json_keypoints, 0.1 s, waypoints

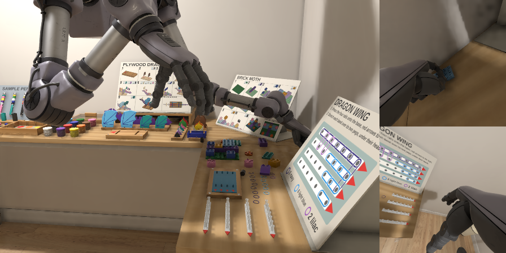R 451 -330 308, 0 0 -100, 100 0 0, 96, tips 15 -12 123, 26 105 124, 5 106 125, -16 106 122, -40 102 103. L 576 359 18, 1 0 -100, -94 -34 -1, 0, tips 32 -78 94, 26 -110 121, 5 -40 64, -11 -37 58, -27 -36 54. Base. Camera 752 -841 414, -47 85 -25, 88 48 -1
{"right": {"points": [450.1, -329.9, 427.6, 392.6, -330.2, 307.3, 508.6, -330.1, 307.8], "thumb": [15.0, -12.1, 123.1], "index": [25.9, 105.5, 124.4], "middle": [5.0, 106.4, 125.3], "ring": [-16.1, 106.2, 121.7], "little": [-39.7, 102.0, 103.2]}, "left": {"points": [575.1, 358.3, 137.5, 566.4, 355.2, 17.5, 585.2, 362.1, 17.6], "thumb": [32.4, -77.8, 94.3], "index": [26.5, -110.0, 120.8], "middle": [5.0, -40.4, 63.7], "ring": [-11.2, -37.4, 58.2], "little": [-26.9, -36.3, 54.5]}, "base": [0.0, 0.0, 0.000]}

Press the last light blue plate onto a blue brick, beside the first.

{"right": {"points": [450.2, -330.3, 428.2, 392.5, -329.5, 308.1, 508.5, -330.7, 308.3], "thumb": [15.0, -12.0, 123.1], "index": [25.9, 105.4, 124.4], "middle": [5.0, 106.3, 125.3], "ring": [-16.1, 106.2, 121.8]}, "left": {"points": [567.5, 358.7, 133.5, 557.5, 354.8, 13.6, 576.2, 361.8, 13.5], "thumb": [33.4, -78.7, 94.2], "index": [26.3, -110.6, 120.6], "middle": [5.0, -40.4, 64.1], "ring": [-11.0, -37.5, 58.7], "little": [-26.6, -36.3, 54.4]}, "base": [-0.2, -0.3, 0.000]}
